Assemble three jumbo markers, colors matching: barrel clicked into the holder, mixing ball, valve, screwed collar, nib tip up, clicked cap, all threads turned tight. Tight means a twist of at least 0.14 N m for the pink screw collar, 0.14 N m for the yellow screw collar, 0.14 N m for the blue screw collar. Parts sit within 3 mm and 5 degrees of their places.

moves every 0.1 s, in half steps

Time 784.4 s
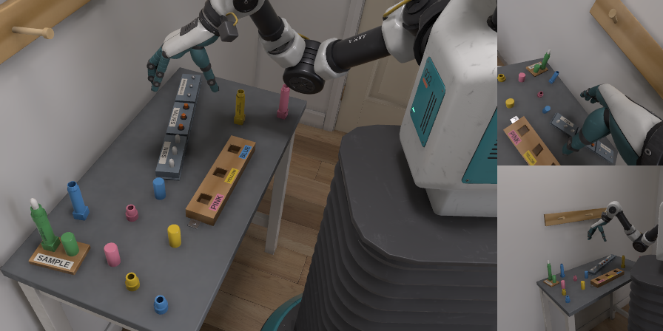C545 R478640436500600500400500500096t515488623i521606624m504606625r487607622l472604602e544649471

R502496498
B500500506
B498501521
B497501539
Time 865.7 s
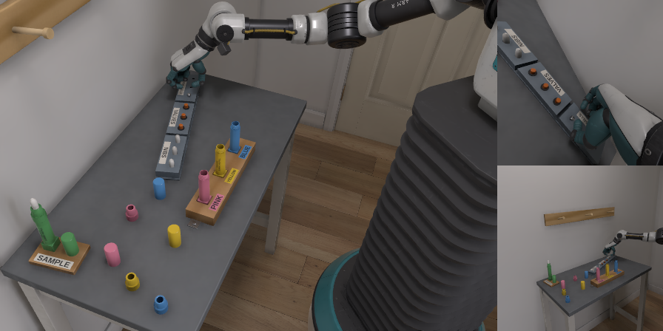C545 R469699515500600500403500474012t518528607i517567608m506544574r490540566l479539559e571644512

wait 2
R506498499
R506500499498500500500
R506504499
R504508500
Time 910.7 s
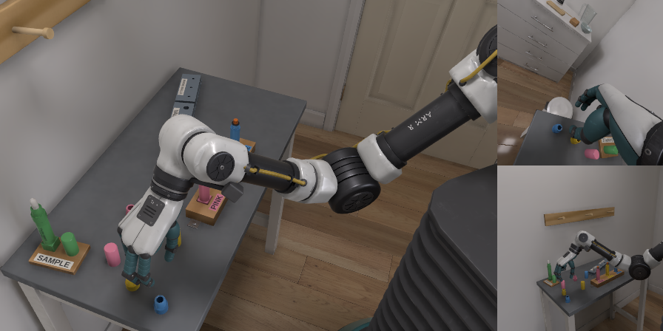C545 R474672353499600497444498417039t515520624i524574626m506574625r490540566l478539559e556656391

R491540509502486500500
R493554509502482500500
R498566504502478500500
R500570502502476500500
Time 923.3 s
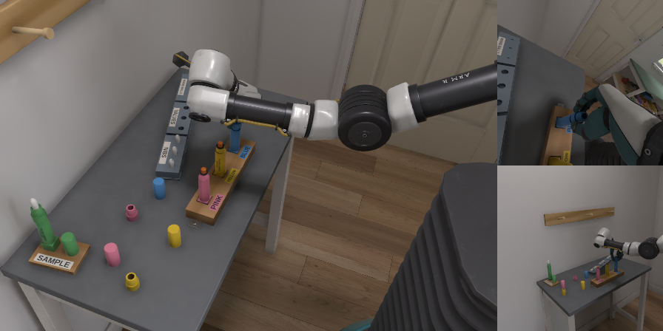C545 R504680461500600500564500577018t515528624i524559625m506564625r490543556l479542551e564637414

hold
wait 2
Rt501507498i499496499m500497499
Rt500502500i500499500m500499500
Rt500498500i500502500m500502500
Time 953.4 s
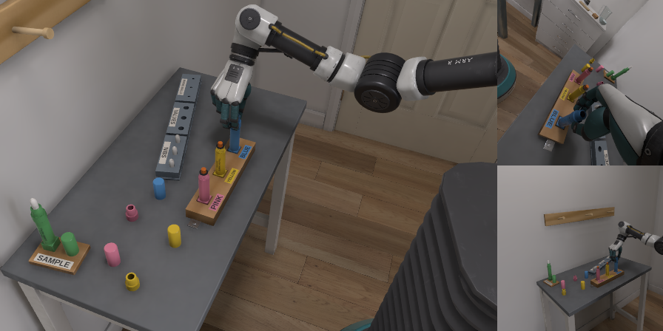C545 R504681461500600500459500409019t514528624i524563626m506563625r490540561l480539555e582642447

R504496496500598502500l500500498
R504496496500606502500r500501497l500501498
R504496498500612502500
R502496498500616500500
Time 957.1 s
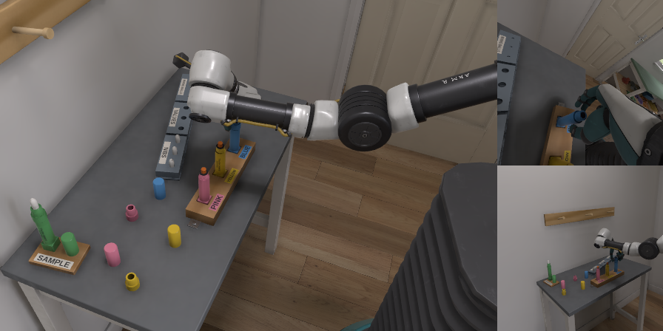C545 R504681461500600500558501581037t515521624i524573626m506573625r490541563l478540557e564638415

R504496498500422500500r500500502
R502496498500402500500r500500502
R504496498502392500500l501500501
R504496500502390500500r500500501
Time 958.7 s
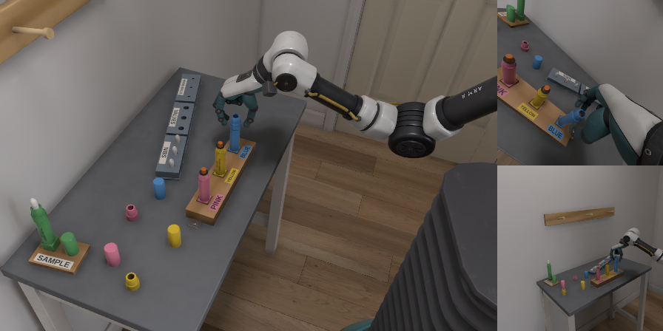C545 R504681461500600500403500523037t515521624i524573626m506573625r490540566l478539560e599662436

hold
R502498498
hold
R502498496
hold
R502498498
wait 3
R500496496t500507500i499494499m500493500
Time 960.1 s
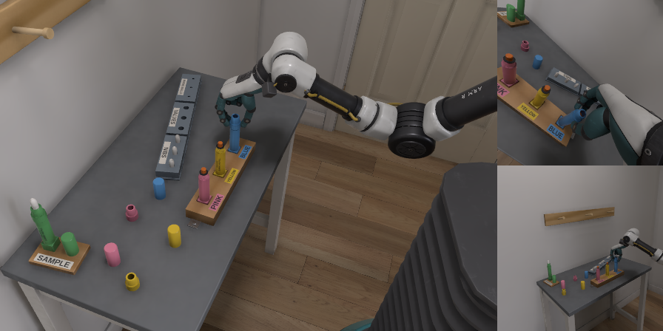C545 R504681461500600500403500523022t515528625i524566625m506564625r490540566l478539560e599662435

Rt500504499i500498500m500498499
Rt502518495i499493498m500492497r500500498l501501498
Rt503530489i498487496m499486494r500500497
Rt504532486i498485494m499485493l501500497
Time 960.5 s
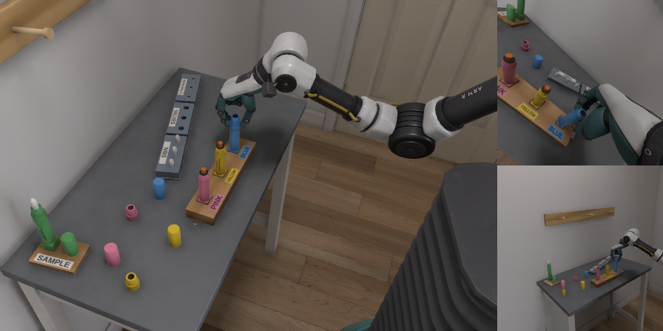C545 R504682461500600500403500523018t515531624i524564625m506563625r490540564l479540558e599662435

R502496498500516500500t504532487i498484494m499484493r500500497l501500497
R502496498500546500500r500500497
R502496496500576500500t503530487l500500498
R502496496502600500500t503529488r500500497l500500498
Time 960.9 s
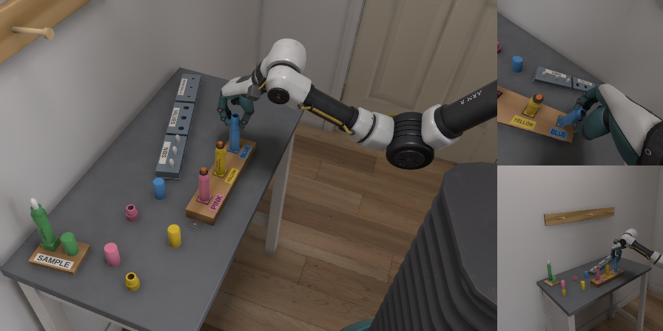C545 R504682461500600499417500556017t515531624i525564625m505563625r490540561l479539555e597663429

R502496496502610500500t503527489i497486495m501486494l500500498
R500496498502614500500t503525490i497487496m501487494r500501497l500501498
R500496498500614500500t503523491i497488496l500501498
R500498498500616500500t503522492i497489497m499488495r500501498
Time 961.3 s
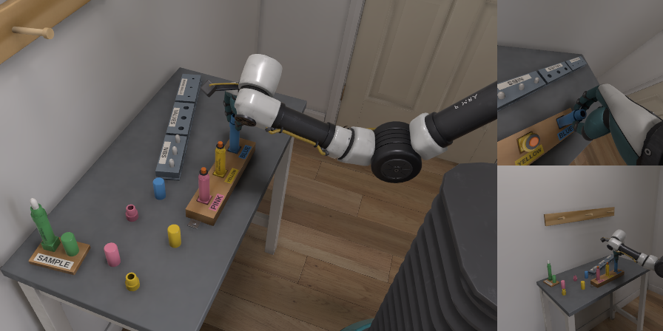C545 R504682461499600499481500598018t512531624i524563625m507564625r490541558l479540552e584659415

R502498498502606500500t505522493i498490497m499488495r500501498l500501499
R502496498502588498500t508521493i498491497l500501499
R504496498500560498500r499501499
R502496498500530500500t511519494m499489495r499501499
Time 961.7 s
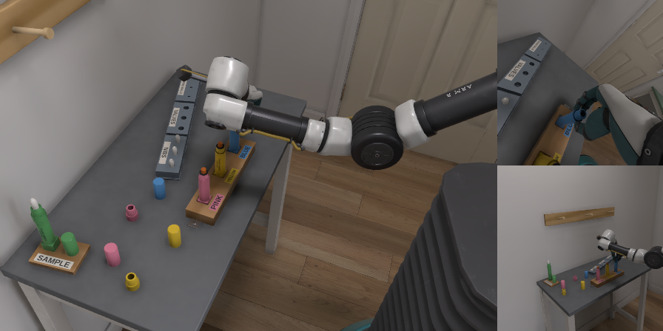C545 R504682461500600500533500594016t508532623i524563625m507563625r490542556l478541551e572648413

Rt512518495m499490496
Rt513520494m499489496
Rt514521493i498490497r500501500
hold
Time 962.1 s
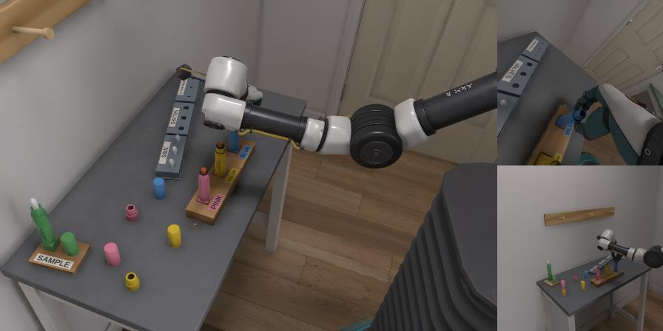C545 R504682461500600500534500594016t509531623i524563625m506562625r490543556l478542551e571647413

Rt514520493
Rt507510498i498495499m500495498
Rt499500500i499500500m500501500r500499500
Rt499498500i500502500m500502500
Rt500496500i500504500m500504500
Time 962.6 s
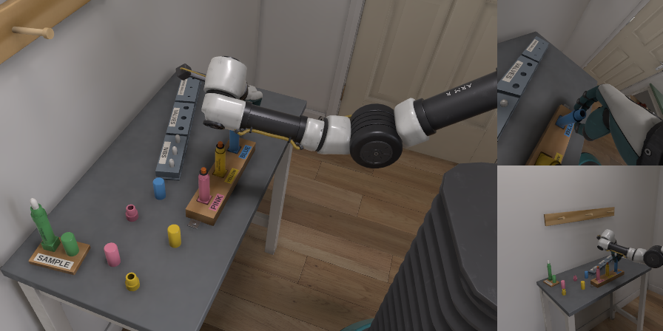C545 R504682461500600500535500594020t508530624i524566625m506564625r490542556l478542551e571647413

Rt503489500i500510500m500510500r500499502l500499501
Rt505489500i500510500m500511500r500499504l500499504
Rt505493501i500505500m500507500l500499503
Rm500502500r500499506l501499505
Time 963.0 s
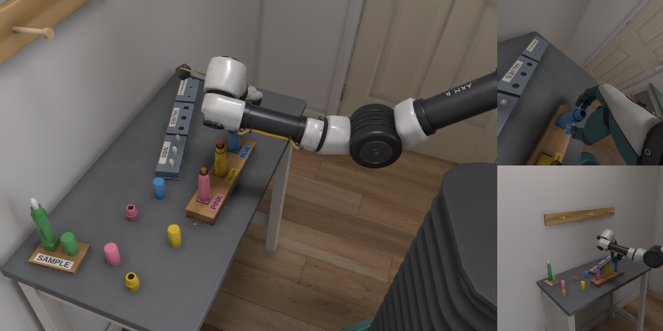C545 R504682461500600500535500594040t513519624i524575625m506575625r490541560l478540554e571647413

R502488498
R502476498t501501500r500500504l500500503
R502464498r500500502l500500502
R502456498r500500502
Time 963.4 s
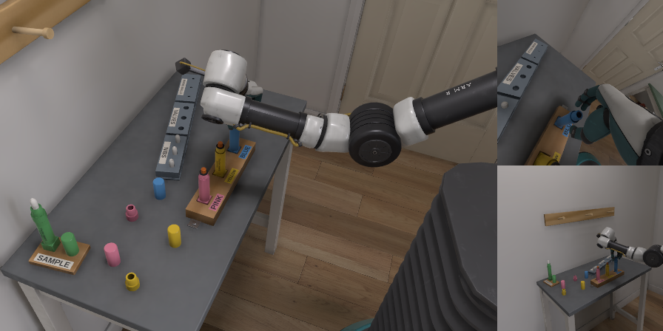C545 R504677461500600500535500594039t514520624i524574625m506574625r490540565l478540558e570647413

R502458498
R502468498l501500501
R502480498
hold
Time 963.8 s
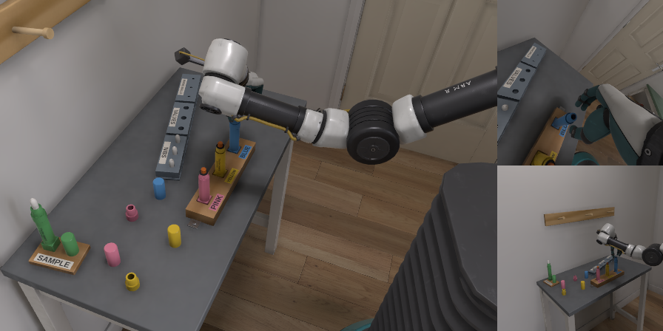C545 R504672461500600500535500594039t514520624i524574625m506574625r490540566l479540559e569645413

hold
hold
R500494496500494500500
R497490494500488500500
R491488491500478500500
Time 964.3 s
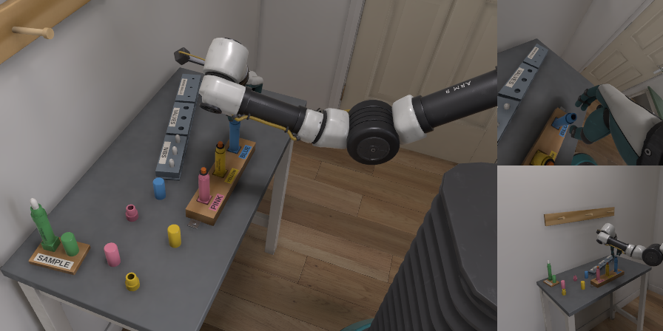C545 R503672460500600500531500595039t514520624i524574625m506574625r490540566l479540559e569645413

R485486487500470500500
R480484482500464500500
R480482480500460500500
R480484482500458500500
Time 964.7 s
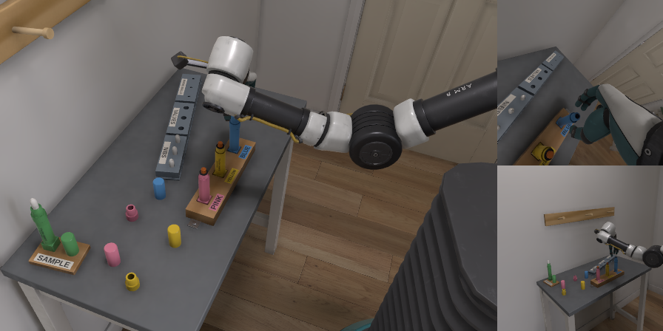C545 R499669458500600500508500600039t514520624i524574625m506574625r490540566l479540559e570647411

R480484482500458500500
R478484482500460502500
R478484482500460502500
R480488482500462500500
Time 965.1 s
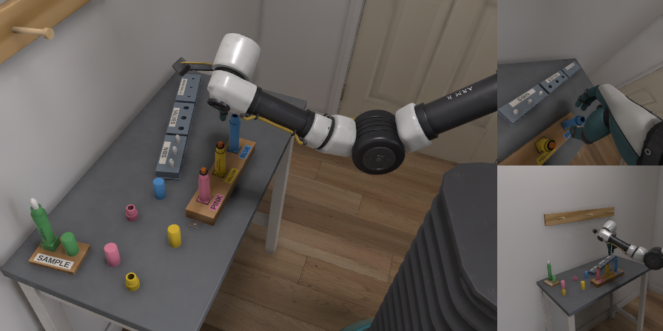C545 R495667455500600500480500598039t514520624i524574625m506574625r490540566l479540559e572649410

R480490484500464500500
R485496485500470500500
R489502489500476500500
R495504492500484500500
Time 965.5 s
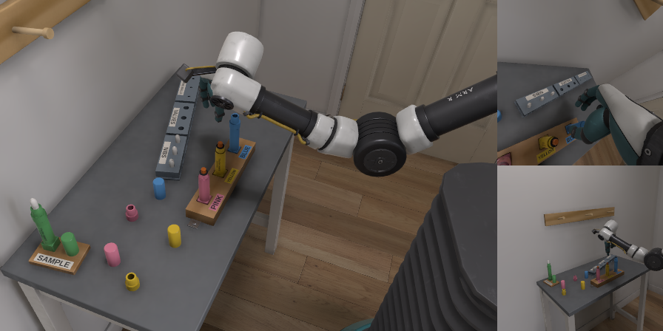C545 R491667452501600500459500591039t514520624i524574625m506574625r490540566l479540559e572649409

R498502496500490502500
hold
hold
R502496498500500500500
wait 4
R502494498
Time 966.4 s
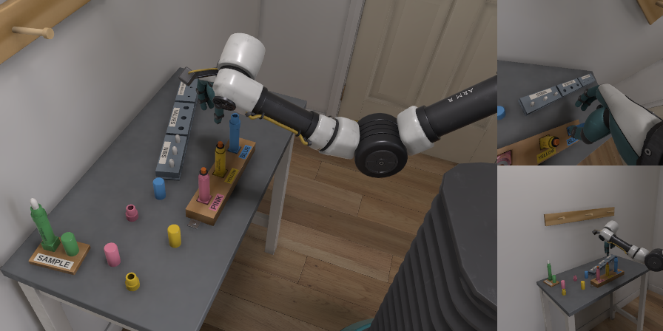C545 R491667452500600500455500589039t514520624i524574625m506574625r490540566l479540559e573650410

hold
hold
hold
B501501500
B505507500
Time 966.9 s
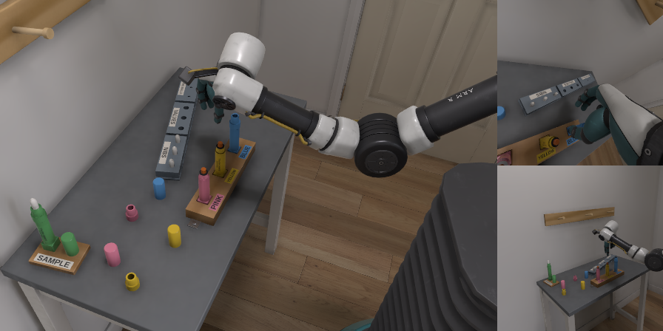C545 R491667452500600500455500589039t514520624i524574625m506574625r490540566l479540559e573650410

B512517500
B521530501
B529540501
B534547502
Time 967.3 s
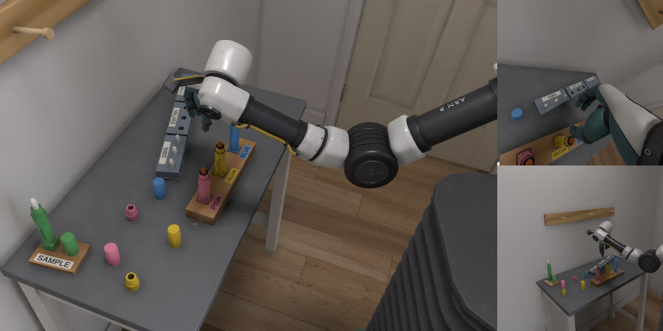C545 R484667444500600500455500589039t514520624i524574625m506574625r490540566l479540559e564650399

B535548502
B533546501
B528539500
B521530501
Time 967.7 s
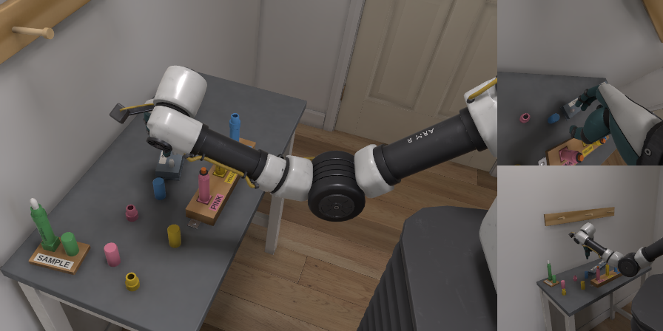C545 R465667422500600500455500589039t514520624i524574625m506574625r490540566l479540559e548650381

B512517501
hold
hold
hold
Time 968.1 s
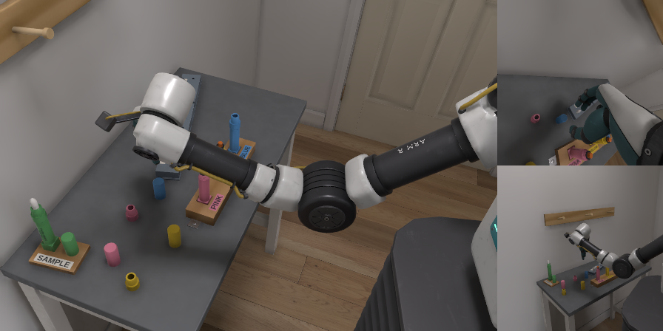C545 R462667418500600500454500589039t514520624i524574625m506574625r490540566l479540559e545650377

hold
hold
hold
R502496496
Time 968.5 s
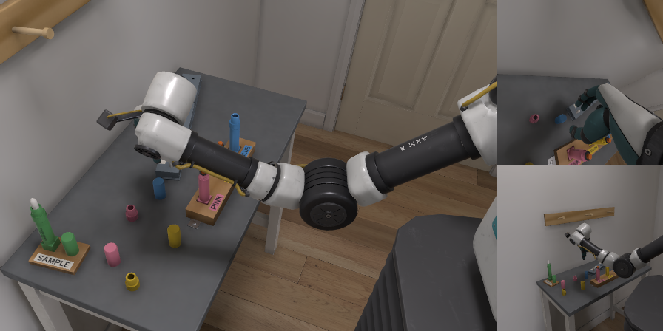C545 R462667419500600500454500589039t514520624i524574625m506574625r490540566l479540559e545650377

hold
hold
hold
hold
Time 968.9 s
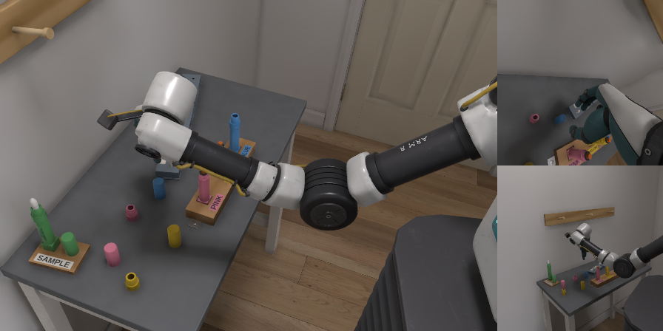C545 R462667419500600500454500589039t514520624i524574625m506574625r490540566l479540559e545650377

R497502494500494500500
R491508491500486500500
R485520485500478500500
R480528482500470500500
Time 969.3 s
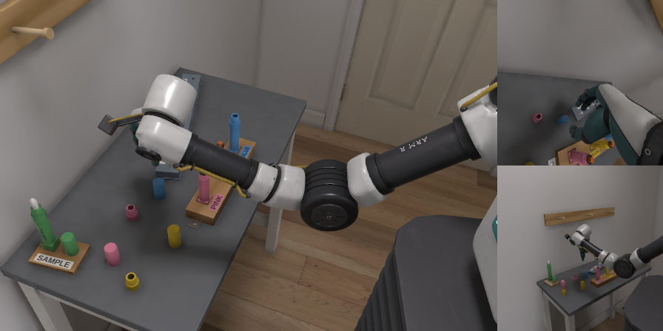C545 R460669418500600500447500585039t514520624i524574625m506574625r490540566l479540559e545651377

R478536478500464500500
R474538478500460502500
R474540478500460502500
R474542480500460502500
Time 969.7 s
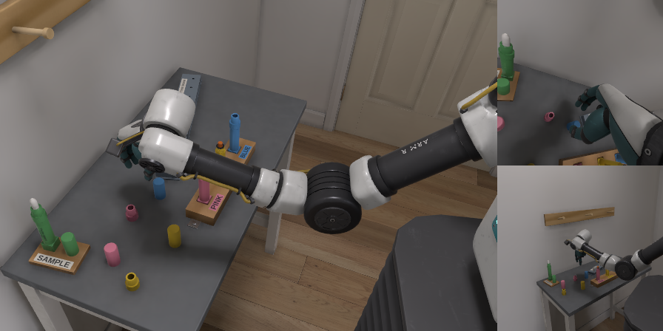C545 R455678414500600500427500568039t514520624i524574625m506574625r490540566l479540559e547652377

R476542480500460500500
R478542482500458500500
R482542484500460502500
R487540487500464502500
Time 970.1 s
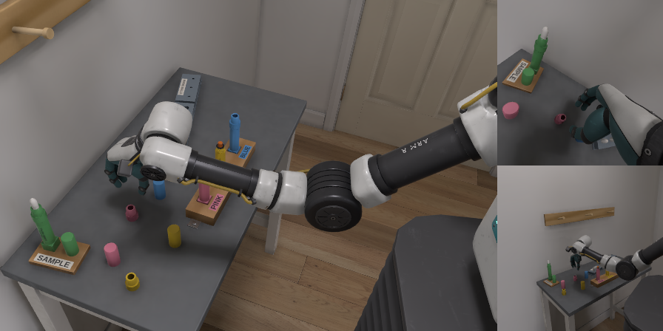C545 R450687410500600500411500545039t514520624i524574625m506574625r490540566l479540559e548653379

R491536489500470502500
R493526493500476500500
R498518496500484500500
R500508498500490502500
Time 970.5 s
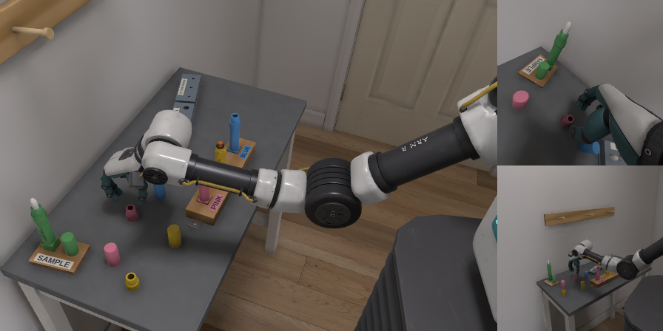C545 R448694409500600500404500528039t514520624i524574625m506574625r490540566l479540559e548653380

R502504498
R504498498500498500500
R502496498
hold
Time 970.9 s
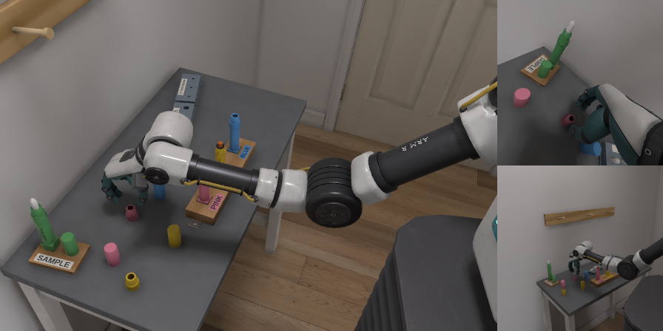C545 R448695409500600500403500526039t514520624i524574625m506574625r490540566l479540559e548653381

hold
R502498498
R502500500
R502510500
R502518500
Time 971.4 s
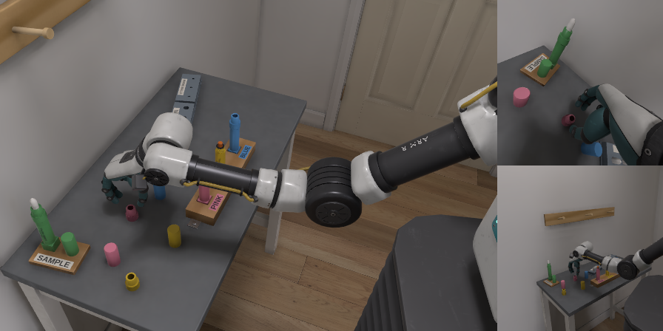C545 R448696409500600500403500526039t514520624i524574625m506574625r490540566l479540559e548653381

R502526498
R502530498
R502534498
R502534498
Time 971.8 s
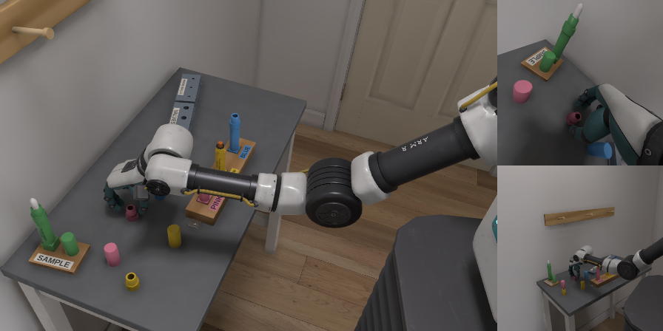C545 R448703409500600500403500526039t514520624i524574625m506574625r490540566l479540559e548653381

R502526498
R502516498
R502506498
hold
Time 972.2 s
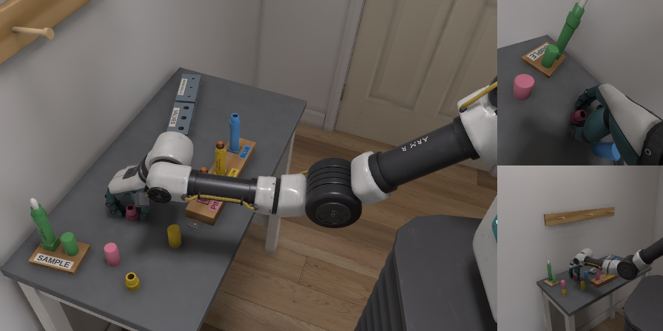C545 R448707409500600500403500526039t514520624i524574625m506574625r490540566l479540559e548653381

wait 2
Rt501505500i499495500m500495500
hold
Rt500505500i500495500m500495500
Rt500504500i500495500m500495500
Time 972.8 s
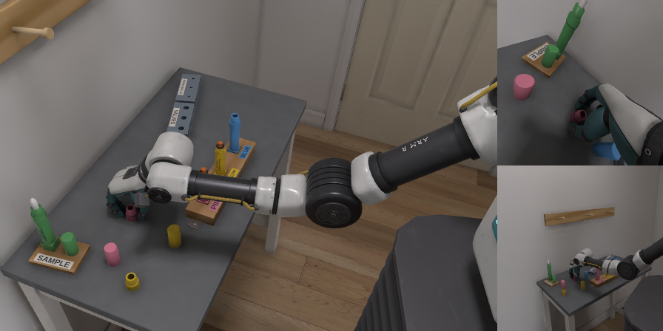C545 R448707409500600500403500526030t515524624i523569625m506569625r490540566l479540559e548653381

Rt500504500i500495500m500495500
Rt500504500i500495500m500495500
Rt500504500i500495500m500495500
Rt500501500i500499500m500499500
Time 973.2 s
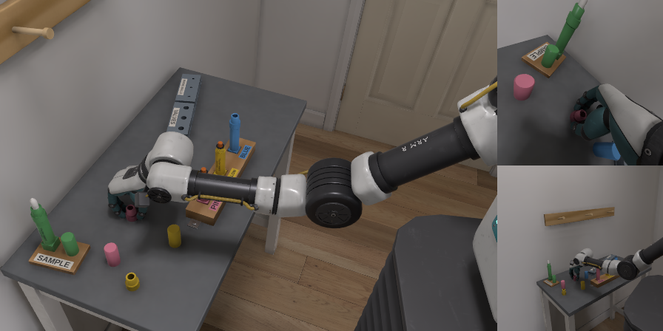C545 R448707409500600500403500526022t515527625i524564626m506564626r490540566l479540559e548653381

Rt500505499i500499500m500498499
Rt501510497i499497499m500497498r500500497l500500497
R502490498500498500500
R502478498500494500500t501510497i499495498m500495498r500500497
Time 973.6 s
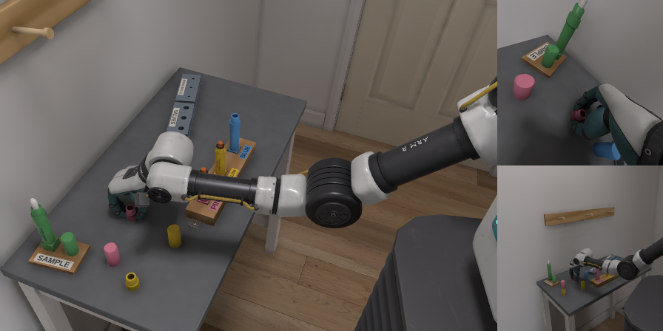C545 R448707409500600500403500526020t515529624i524564626m506565625r490540564l479540557e548653381

R504466500500486500500t501509498m500494498r500500497l501501498
R508458499500478500500l501501498
R514450501500470500500r500500497l501501498
R522446504500464500500r500500497l500500498
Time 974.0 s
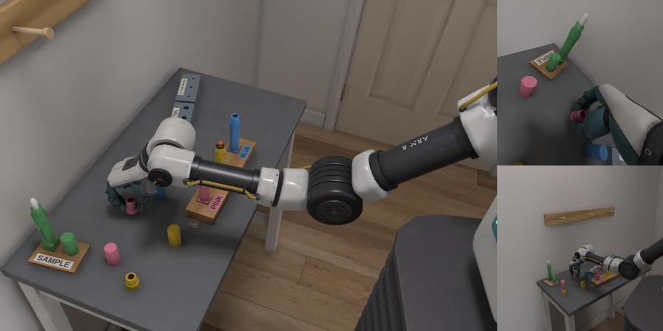C545 R449699409500600500401500512020t515528624i524563625m507564625r490540561l479541555e550654383

R531448507500462500500
R535452507500462500500r500501497l500500498
R539452507500460500500
R543456508500460500500
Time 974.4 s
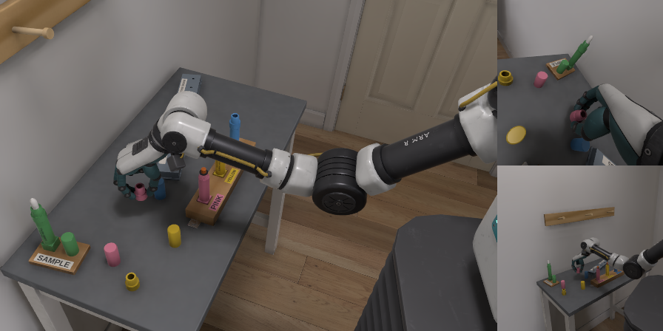C545 R456690411500600501401500486020t515528624i524563625m507564625r490541557l479541552e554655391

R545460510500460500500r500501499l500501499
R547462510500462498500
R547464510498462498500
R549466510498462498500r499501499
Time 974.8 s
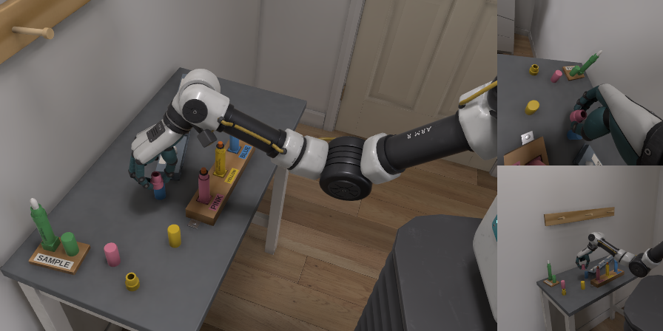C545 R465683413500600501409500459020t515528624i524563625m507564625r490542557l478542551e558656400

R551468511500460500500
R551470509500462500500
R551470511500462500500
R549470512498462498500
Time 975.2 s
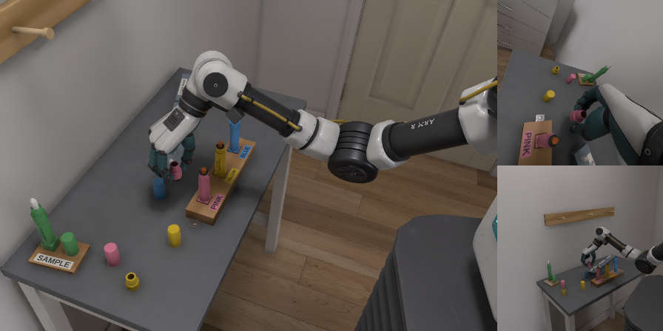C545 R475677415499600501423500436020t515528624i524563625m507564625r490542556l478542551e564654410

R549472512498462498500
R547474510500464498500
R543480508500470500500
R537484507500476500500
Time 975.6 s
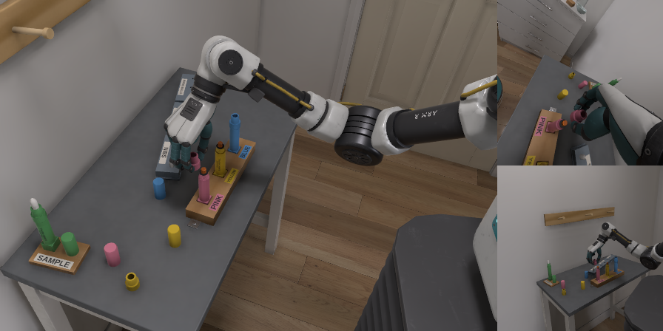C545 R484673418500600501441500419020t515528624i524563625m507564625r490542556l478542551e568651418

R526490504500482500500
R516498503500486498500
R508502501
hold
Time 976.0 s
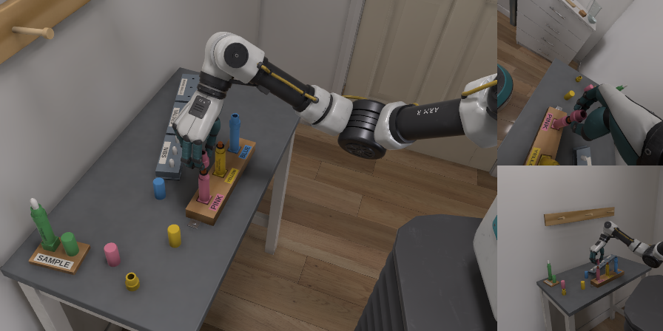C545 R488673419500600500449500414020t515528624i524563625m507564625r490542556l478542551e569650420

R502496498500500500500
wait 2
R504498500
R504502502
R504506500
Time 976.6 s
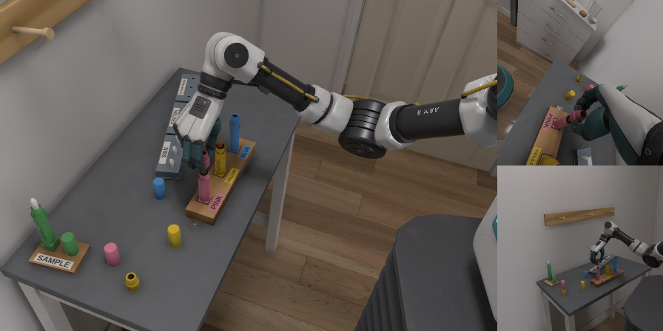C545 R488673419500600500449500414020t515528624i524563625m507564625r490542556l478542551e570650421

R504510498
R502514498
R502518498
R502520498
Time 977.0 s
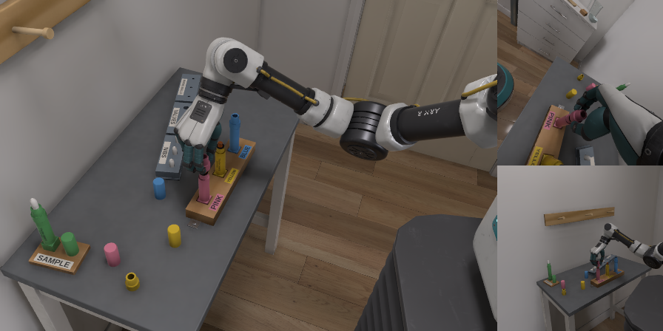C545 R488676419500600500449500414020t515528624i524563625m507564625r490542556l478542551e570651420

R502520498
R502514498
R502510498
hold
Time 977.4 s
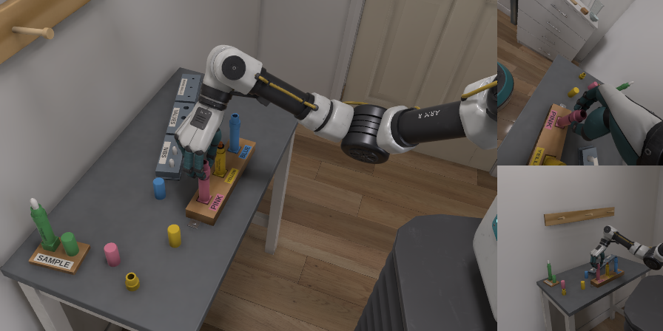C545 R488680419500600500449500414020t515528624i524563625m507564625r490542556l478542551e571652419

hold
hold
R502498498500530500500t501512497i500495499m499494498r500501500
R502498498500562500500
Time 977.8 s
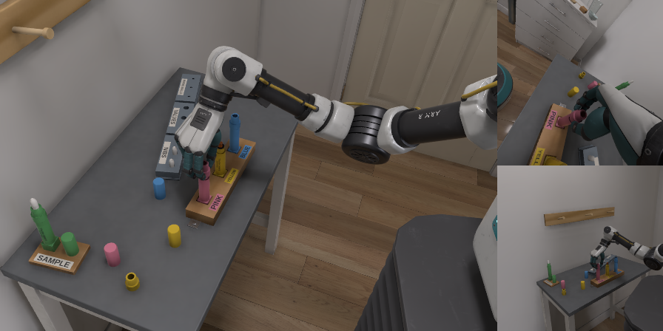C545 R488680419500600500444500417020t515529624i524563625m506564625r490542556l478542551e572653419

R504498498500590502500
R504498498500606502500i499495499
R504498498500612502500t503511497
R502498496500612500500
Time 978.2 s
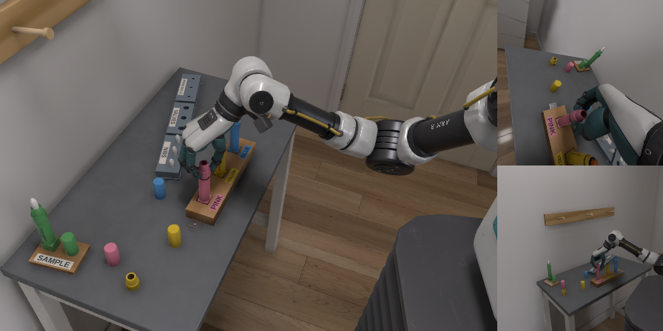C545 R488680419500600500405500470019t514529624i524563625m506564625r490543556l478542551e584660416

R502498496500610500500
R502498496500610500500
R502498498502612500500
R502498496502614500500
